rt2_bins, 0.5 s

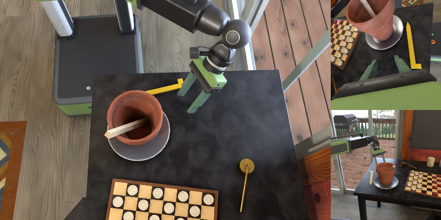R 560 392 79, 33 -47 -82, -93 -33 -18, 59. Camera 896 286 896, -36 4 -93, 10 100 1

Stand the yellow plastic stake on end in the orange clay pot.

0 72 127 111 152 162 106 119
